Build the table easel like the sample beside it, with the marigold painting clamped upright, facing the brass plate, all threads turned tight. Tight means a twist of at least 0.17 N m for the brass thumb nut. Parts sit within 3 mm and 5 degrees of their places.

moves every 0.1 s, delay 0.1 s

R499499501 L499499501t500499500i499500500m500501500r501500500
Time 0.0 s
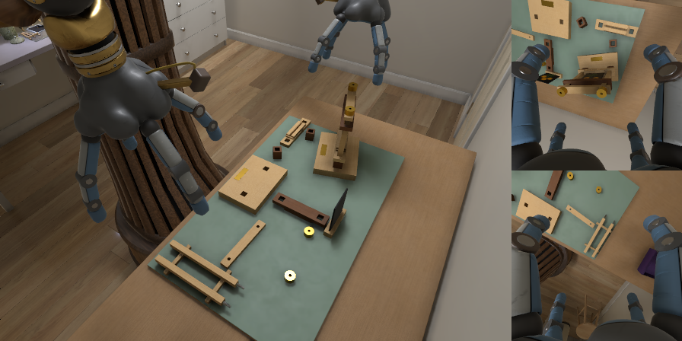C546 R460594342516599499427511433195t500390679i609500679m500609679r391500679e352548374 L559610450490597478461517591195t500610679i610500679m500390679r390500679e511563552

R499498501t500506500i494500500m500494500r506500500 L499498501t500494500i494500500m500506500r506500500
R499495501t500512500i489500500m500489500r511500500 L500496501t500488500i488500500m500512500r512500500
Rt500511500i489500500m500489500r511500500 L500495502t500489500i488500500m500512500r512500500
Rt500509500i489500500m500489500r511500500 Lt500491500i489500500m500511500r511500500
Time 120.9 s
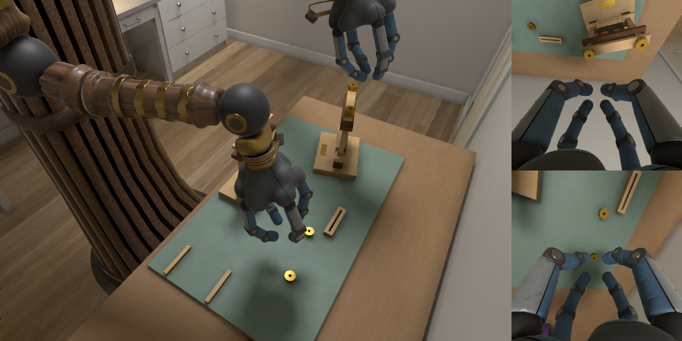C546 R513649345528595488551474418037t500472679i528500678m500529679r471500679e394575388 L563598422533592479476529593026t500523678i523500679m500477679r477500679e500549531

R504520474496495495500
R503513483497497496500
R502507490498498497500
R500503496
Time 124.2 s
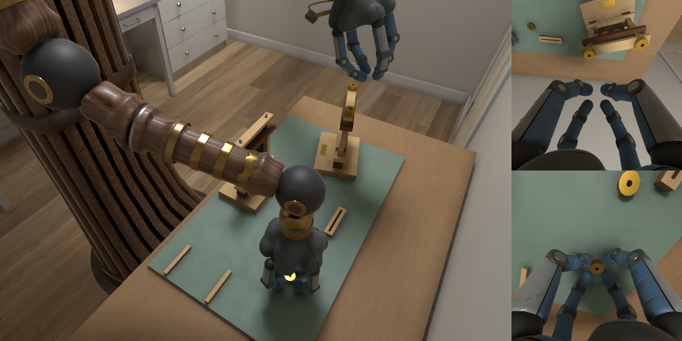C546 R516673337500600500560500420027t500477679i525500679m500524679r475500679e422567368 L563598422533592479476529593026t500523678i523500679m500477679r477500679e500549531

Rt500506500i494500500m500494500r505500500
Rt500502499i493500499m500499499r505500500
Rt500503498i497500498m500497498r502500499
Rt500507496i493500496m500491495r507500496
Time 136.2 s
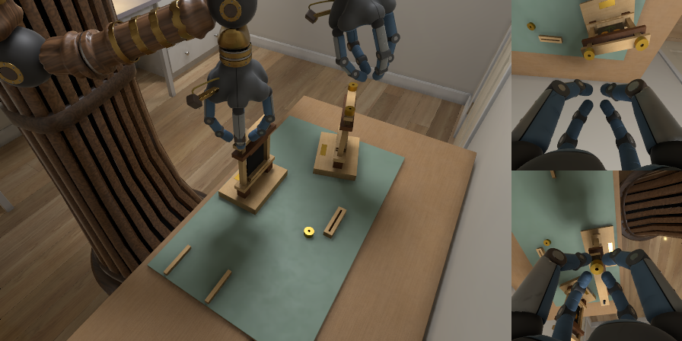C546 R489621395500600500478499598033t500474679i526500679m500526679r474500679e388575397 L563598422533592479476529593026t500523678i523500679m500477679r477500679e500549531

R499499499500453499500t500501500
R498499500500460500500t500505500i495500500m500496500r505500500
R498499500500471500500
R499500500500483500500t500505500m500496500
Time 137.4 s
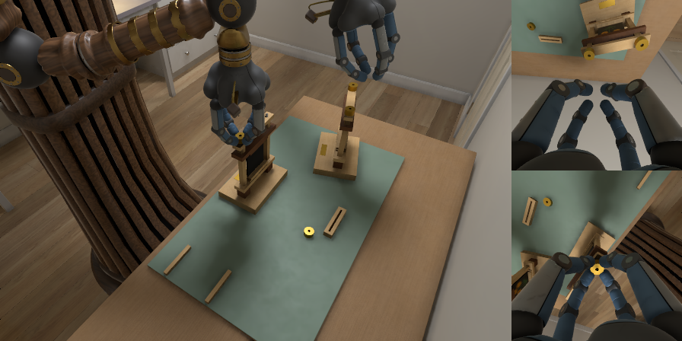C546 R489621395500600500439500579019t500482679i519500678m500521679r480500679e387575396 L563598422533592479476529593026t500523678i523500679m500477679r477500679e500549531

R499499499500545500500t500509495i487500493m499487493r513499493e503499503
R498499499500548500500i486500492m499486492r514499492
R498499499500548500500
R498499500500548500500
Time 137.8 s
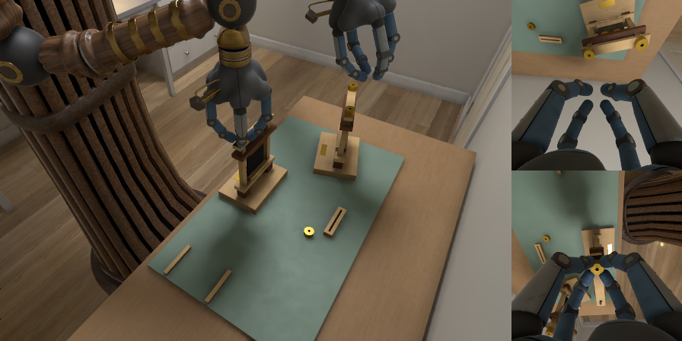C546 R489621394500600500506500600019t500482679i519500678m500520678r480500678e387575398 L563598422533592479476529593026t500523678i523500679m500477679r477500679e500549531

R499499500500549500500t500510495
R499499500500548500500
R498499500500548500500
R498499499500548500500
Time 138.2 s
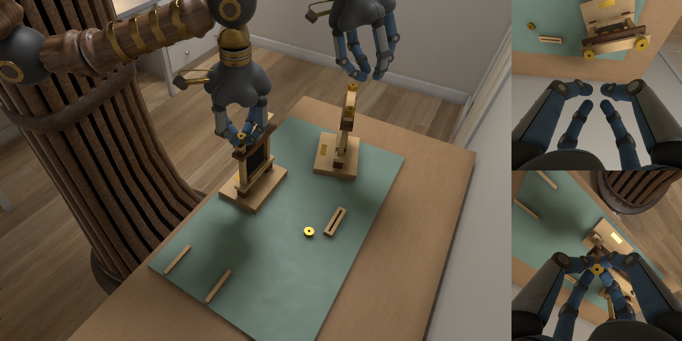C546 R489621395500600499572500569019t500482679i519500678m500520678r480500678e387575399 L563598422533592479476529593026t500523678i523500679m500477679r477500679e500549531

R499499499500548500500e502500505
R499499499500548499500
R498499499500549499500
R498499500501548500500
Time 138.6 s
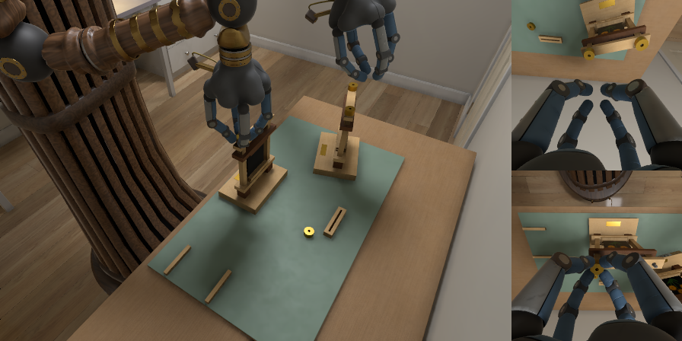C546 R489621395500600499600500502019t500482679i519500678m500520678r480500678e387574402 L563598422533592479476529593026t500523678i523500679m500477679r477500679e500549531

R499499499501548500500
R499500500500548500500
R498500500500548499500
R498499499500549499500
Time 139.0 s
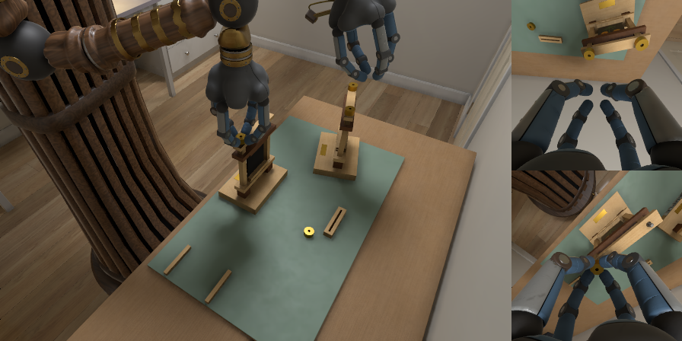C546 R489621395500600500575500434019t500482679i519500678m500520678r480500678e388574404 L563598422533592479476529593026t500523678i523500679m500477679r477500679e500549531

R498499499500549500500e503499509
R499500499500550500500
R499499499500551500500
R498499500500550500500e503497517
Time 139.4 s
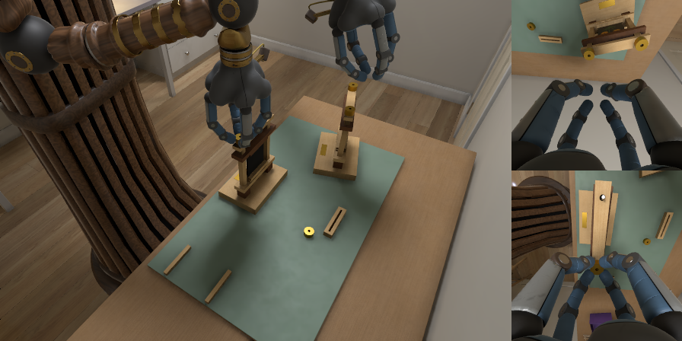C546 R489621394499600500508500400019t500482679i519500678m500520678r480500678e389573408 L563598422533592479476529593026t500523678i523500679m500477679r477500679e500549531

R498500500499551499500
R498500499499553499500
R498499499500553500500
R498499500500553500500
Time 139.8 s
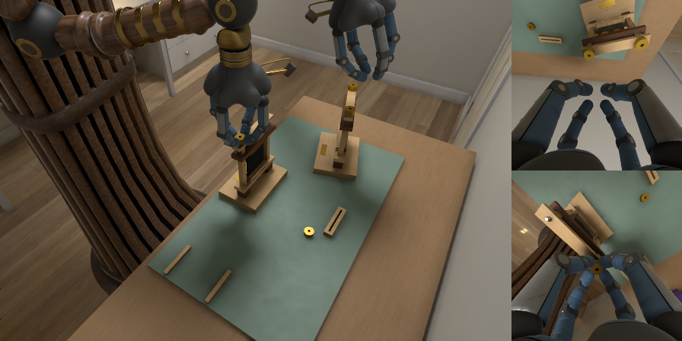C546 R489621394499600501434500425019t500482679i519500678m500520678r480500678e391570421 L563598422533592479476529593026t500523678i523500679m500477679r477500679e500549531

R499500500499553500500
R499499499499553500500
R498499500499552500500
R498500500499550500500t500509495i489499494m500489494r512500494
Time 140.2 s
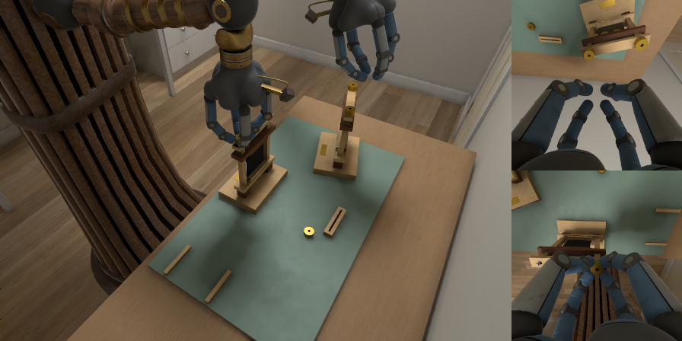C546 R489621394499600501400499497019t500482679i519500678m500520678r480500678e397561442 L563598422533592479476529593026t500523678i523500679m500477679r477500679e500549531

R498499500499541500500t500504498i495500498m500495498r505500498e524469544
R498499500499528500500t500499500i501500500m500501500r499500500e527466542
R498500500499515500500i501500500e520476527
Rt500498500i502500500m500501500r498500500
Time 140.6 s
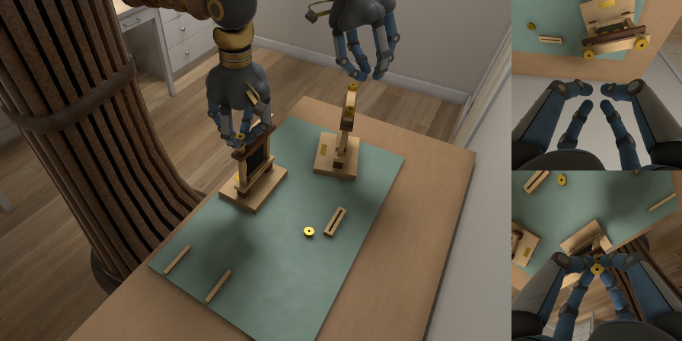C546 R489621395500600501409499542022t500480679i521500679m500522679r479500679e407549458 L563598422533592479476529593026t500523678i523500679m500477679r477500679e500549531

Rt500498499i502500499m500502499r498500499
Rt500496500i504500500m499504500r496500500
Ri503500500
Rt500496500m500502500
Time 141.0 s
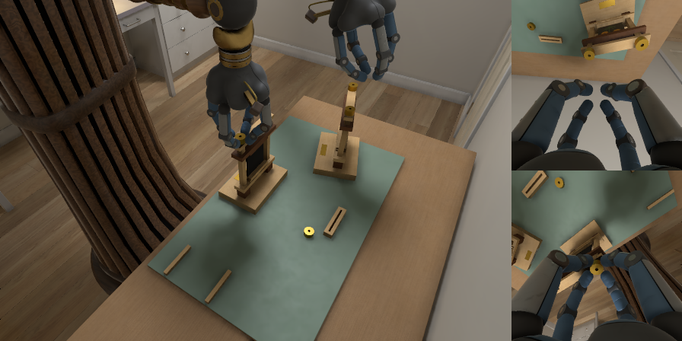C546 R489621394500600501409500542029t500477679i524500678m500525678r475500678e407549459 L563598422533592479476529593026t500523678i523500679m500477679r477500679e500549531

R499499500500496500500i501500500e504497502
R499499500500488500500i501500500e508493506
R499500499500479500500m500500501e510491508
R498500500500468500500e499503498
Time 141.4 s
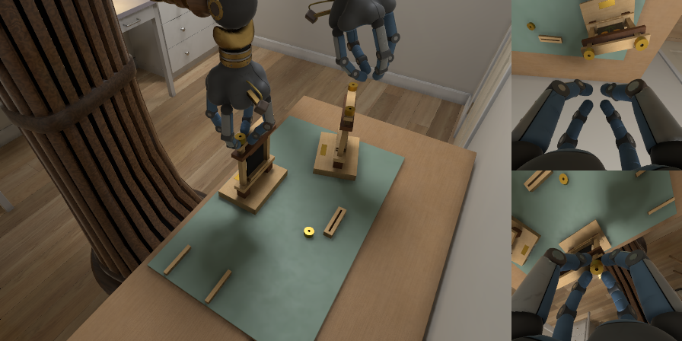C546 R489621394500600501403499525032t500474678i525500678m500526678r475500679e409546461 L563598422533592479476529593026t500523678i523500679m500477679r477500679e500549531

R498499500500461499500
R498499499500455499500
R498499498500450500500
R498500499500448500500
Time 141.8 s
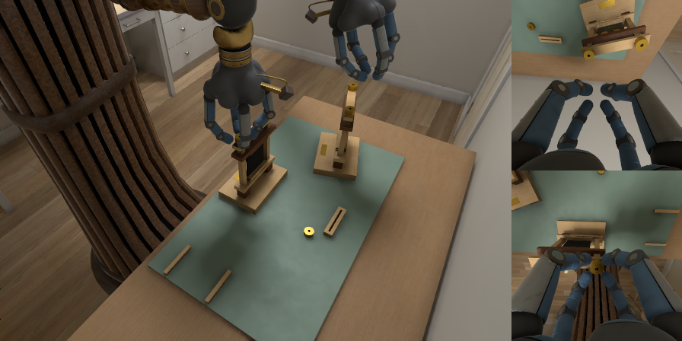C546 R489621394500600500409500458032t500474678i525500678m500526679r474500679e401556450 L563598422533592479476529593026t500523678i523500679m500477679r477500679e500549531

R499500500501447500500e480529452
R499500500501447500500
R499500499501447500500
R498500499501447500500
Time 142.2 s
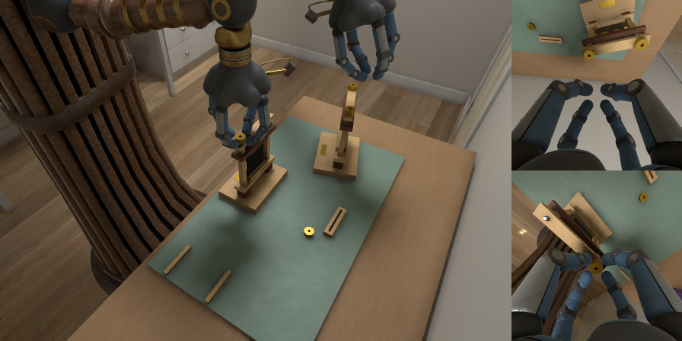C546 R489621394500600499469499405032t500474678i525500678m500526679r474500679e392567429 L563598422533592479476529593026t500523678i523500679m500477679r477500679e500549531

R498500499501447501500
R498499500501447501500
R498499500501448500500
R499500500501448500500
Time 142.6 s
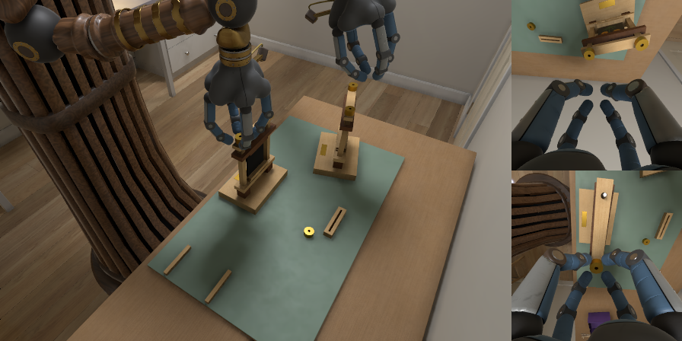C546 R489621394500600499548499412032t500474678i525500678m500526679r474500679e388573413 L563598422533592479476529593026t500523678i523500679m500477679r477500679e500549531

R499500500501449500500e501504479
R498499499501451501500
R498499499500452500500
R499500499500452500500
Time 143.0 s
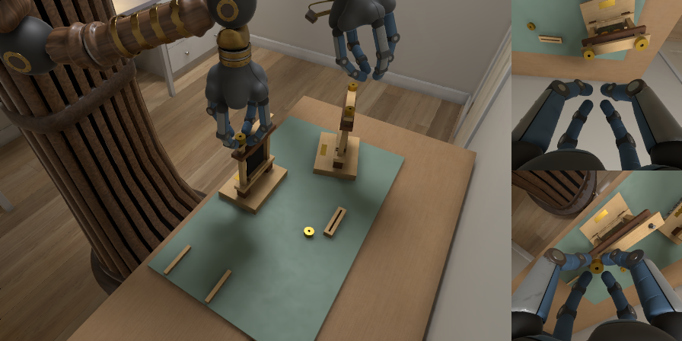C546 R489621394500600499595500470032t500474678i525500678m500526679r474500679e387574406 L563598422533592479476529593026t500523678i523500679m500477679r477500679e500549531

R499500500500452500500
R499499499500452500500
R498499499500452500500
R498500500500452500500
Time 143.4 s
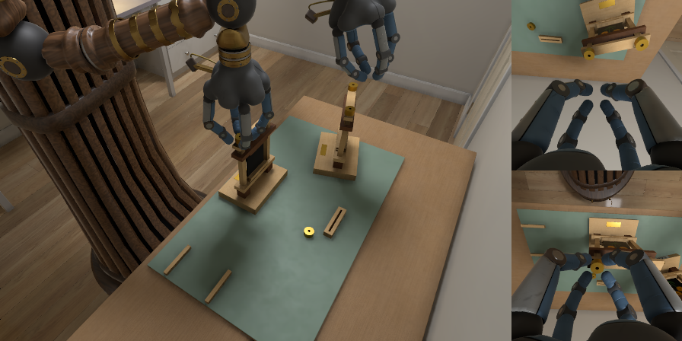C546 R489621394500600500591500542032t500474678i525500678m500526679r474500679e387574402 L563598422533592479476529593026t500523678i523500679m500477679r477500679e500549531

R498500500500452500500e502500495
R499499499500452500500
R499499499500452500500
R498500499500452500500
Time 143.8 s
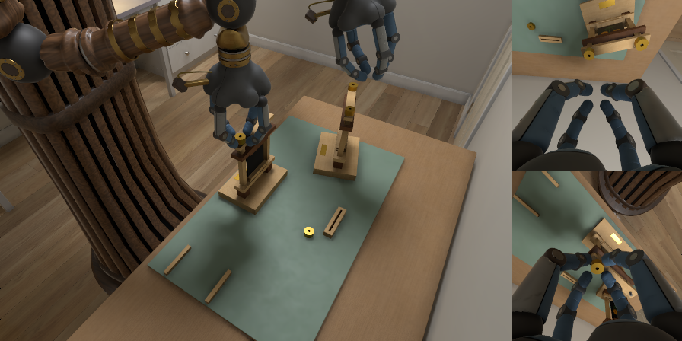C546 R489621394500600500538500592032t500474678i525500678m500526679r474500679e387575400 L563598422533592479476529593026t500523678i523500679m500477679r477500679e500549531

R498500500500452500500
R498499500500452500500
R498499500500452500500
R499500499500452500500
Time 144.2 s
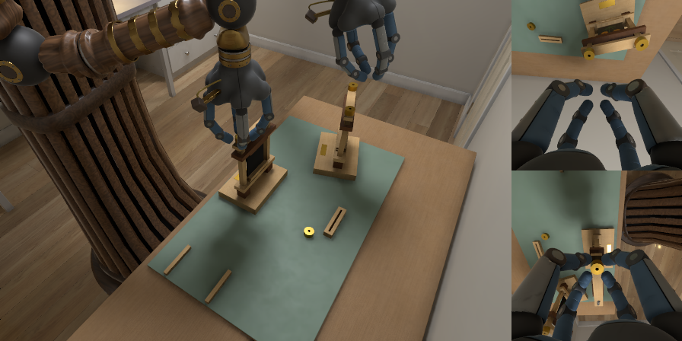C546 R489621394500600500466500594032t500474678i525500678m500526679r474500679e387575398 L563598422533592479476529593026t500523678i523500679m500477679r477500679e500549531

R499500499500457500500t500504500i496500500m500495500r504500500
R498499499500468500500r505500500
R498499500500479499500t500504500i496500500m500494499
Rt500504500i495500500m500494499r505500500
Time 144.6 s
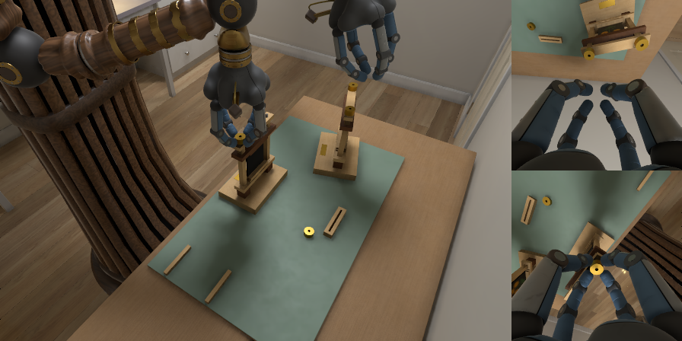C546 R489621394500600500424500565024t500478678i522500679m500522679r478500679e387575397 L563598422533592479476529593026t500523678i523500679m500477679r477500679e500549531

R498500500500498500500t500504500m500494500r505500500
Rt500499500i498500500m500500499r501500500
Rt500503498i495500497m500494496r506500496
R499500499500504500500t500507496i490500494m500489493r511500493
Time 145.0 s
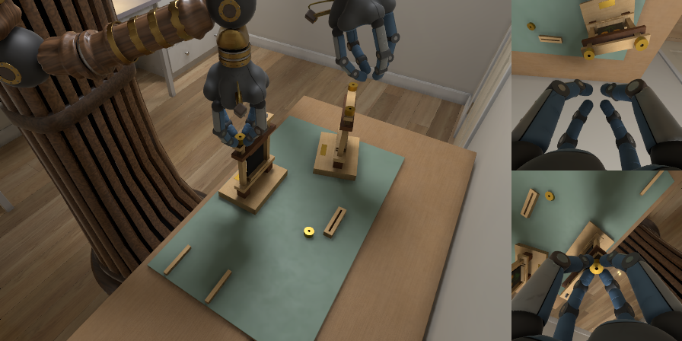C546 R489621394500600500423500563022t500479679i520500679m500520679r479500679e387575397 L563598422533592479476529593026t500523678i523500679m500477679r477500679e500549531

R499500499500512500500t500510495i486500492m500485492r515500491
R499499500500523500500e502500503
R498499500500535500500r514500493
R498499499500544500500
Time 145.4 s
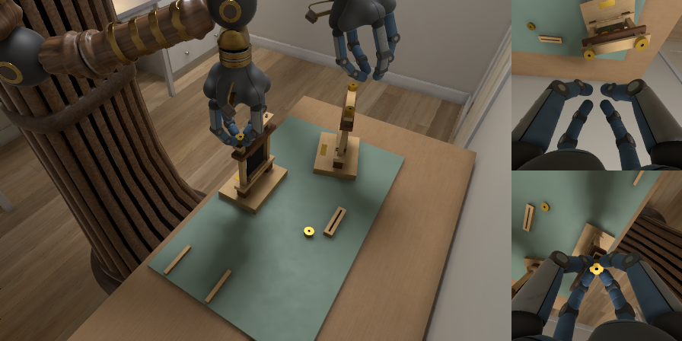C546 R489622394500600500448500586019t500480678i519500678m501519678r481500678e387575398 L563598422533592479476529593026t500523678i523500679m500477679r477500679e500549531

R499499500500547500500
R499499500500548500500
R498499499500548500500
R498499499500548500500
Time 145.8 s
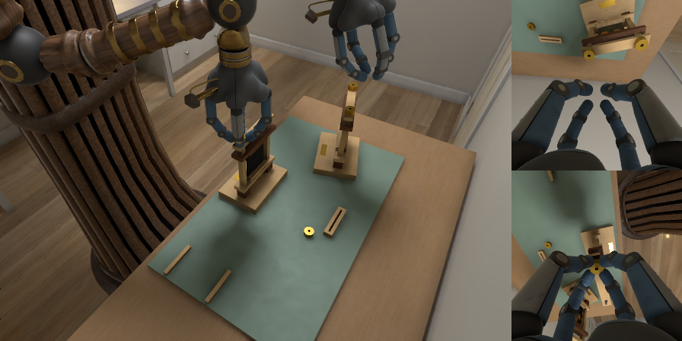C546 R489622394500600500519500598019t500480678i519499678m501519678r481501678e387575399 L563598422533592479476529593026t500523678i523500679m500477679r477500679e500549531

R499499500500548500500
R499499500500548500500e502500505
R498499499500549499500
R499499499500549499500i486502492m498487493r513498493
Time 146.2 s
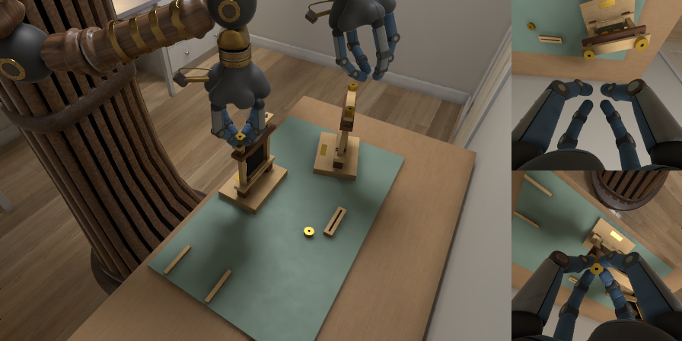C546 R489622394500600500581500559019t500480678i519499678m501519678r481501678e387574402 L563598422533592479476529593026t500523678i523500679m500477679r477500679e500549531

R499499500500548500500
R499499499500548500500
R498499499500548500500
R498499500500548500500e503499508
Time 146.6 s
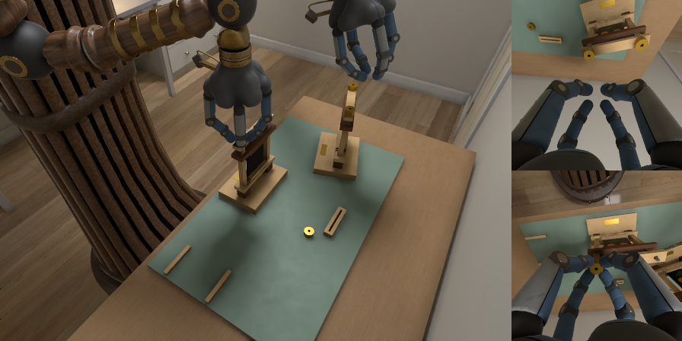C546 R489622394500600499599500489019t500480678i519500678m500519678r481500678e387574404 L563598422533592479476529593026t500523678i523500679m500477679r477500679e500549531

R498499500500548500500
R499499500500549499500
R499499499500550499500
R498499499500551500500e504497516
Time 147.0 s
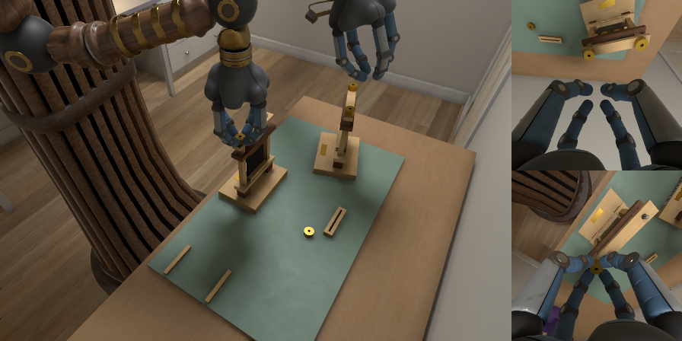C546 R489622394500600500565500424019t500480678i519500678m500519678r481500678e388573409 L563598422533592479476529593026t500523678i523500679m500477679r477500679e500549531

R498499499500552500500
R499499500500553499500
R499499500500553499500e508491534
R498499500500553500500
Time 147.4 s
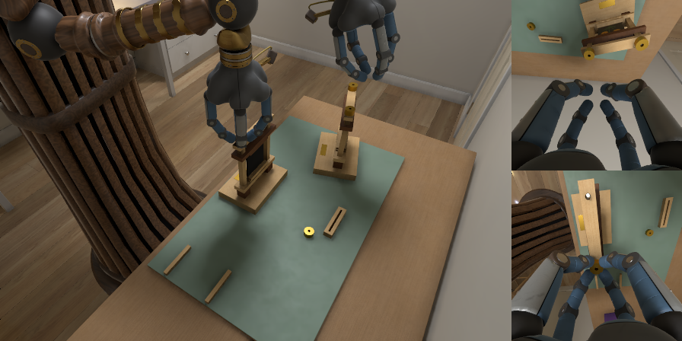C546 R489622394499600501490501401019t500480678i519500678m500519678r481500678e390570422 L563598422533592479476529593026t500523678i523500679m500477679r477500679e500549531

R498499500499553500500
R498499500499553500500
R499499500499553500500
R498499499499553500500
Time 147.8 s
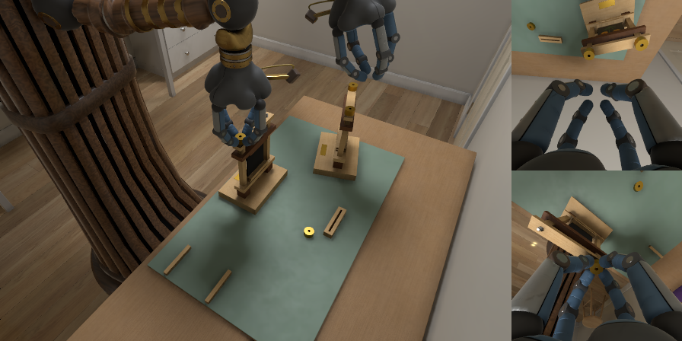C546 R489622394499600501420500440019t500480678i519500678m500519678r481500678e397562442 L563598422533592479476529593026t500523678i523500679m500477679r477500679e500549531

R498499499499553500500
R498499500499552500500
R498499500499551500500t500508496i489501494m499489494r512500494e525468534
R498499500499541500500t500503499i495500498m500495498r505500498
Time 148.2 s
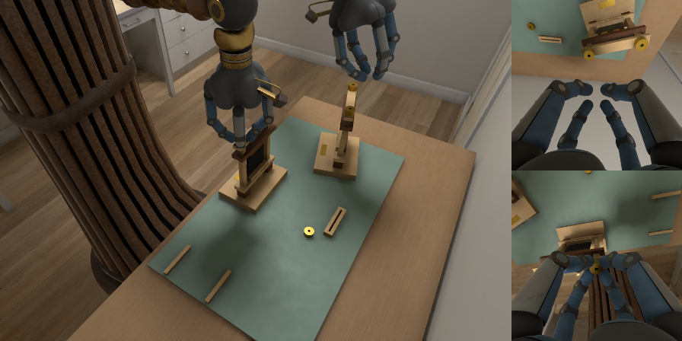C546 R489622394500600501401500516019t500480678i519500678m500519678r481500678e409548460 L563598422533592479476529593026t500523678i523500679m500477679r477500679e500549531

R498499500499528500500t500499500i501500500m500501500r499500500
R498499500499515500500t500499500i501500500m500501500
Rt500498500i501500500m500502500r498500500
Rt500498499i502500499m499502499r498500499
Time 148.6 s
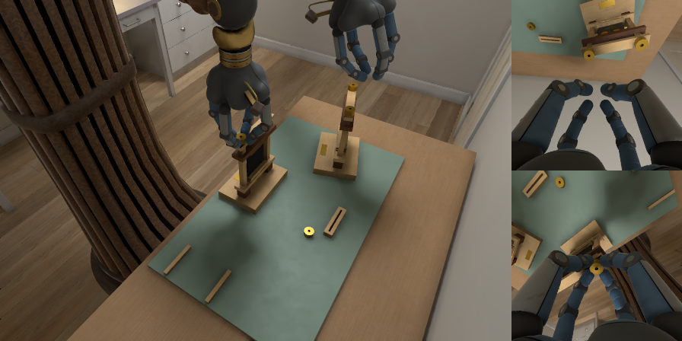C546 R489621394500600501409500542023t500478679i521500679m500521679r479500679e413542464 L563598422533592479476529593026t500523678i523500679m500477679r477500679e500549531

Rt500497499i503500499m499503499r497499499
Rt500498500
R498499499500499500500i502500501m500503501r497500501
R498499499500493500500t500499501i502500501
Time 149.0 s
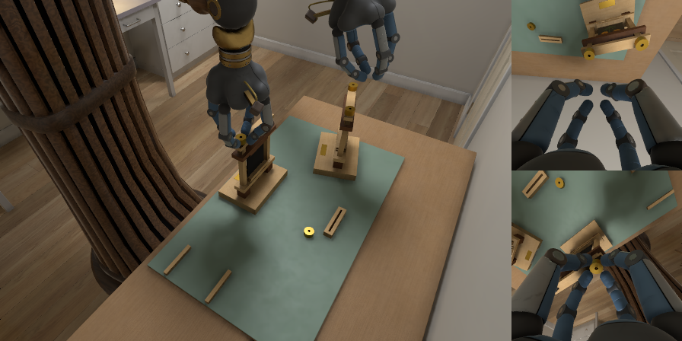C546 R489621394500600500409500541028t500475678i524500678m500524678r476499678e412542464 L563598422533592479476529593026t500523678i523500679m500477679r477500679e500549531

R499500500500483500500
R499500500500469500500m500501500
R498500499500456500500e477531470
R498500499500449500500i501500500
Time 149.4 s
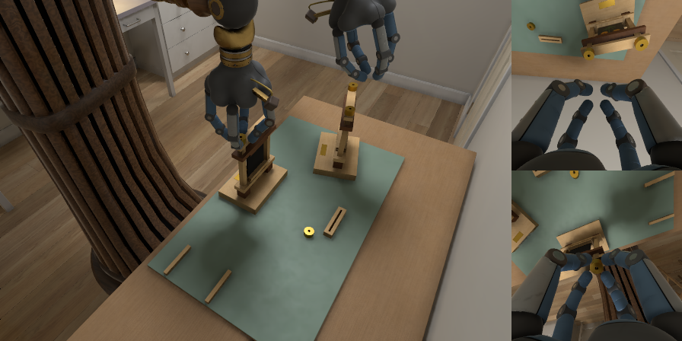C546 R489621394499600500400499497031t500475679i525500679m500525678r475500679e405551456 L563598422533592479476529593026t500523678i523500679m500477679r477500679e500549531

R498499499501448500500
R498499499501447500500e479529455
R499500499501447500500
R499500500501447500500
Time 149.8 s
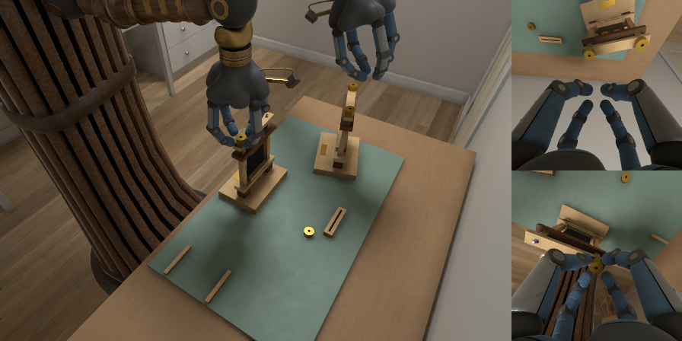C546 R489621394500600499433499426031t500475679i526500679m500525678r475500679e395564438 L563598422533592479476529593026t500523678i523500679m500477679r477500679e500549531

R498500500502447500500
R498500500502447500500
R498500499501447500500
R498499499501447500500
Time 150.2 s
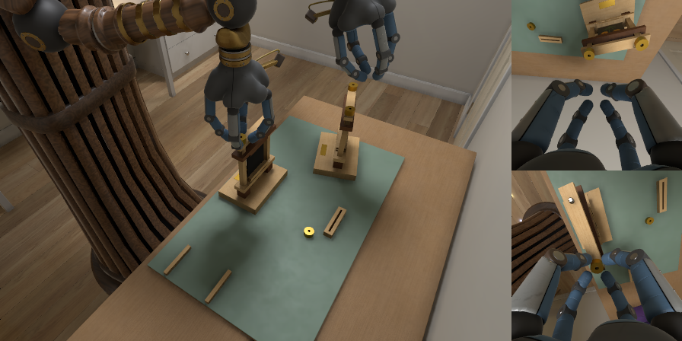C546 R489622394500600499509499400031t500475679i526500679m500525678r475500679e389571418 L563598422533592479476529593026t500523678i523500679m500477679r477500679e500549531

R499499499501448501500
R499500500500448501500
R499500500501449500500
R498499499501451500500
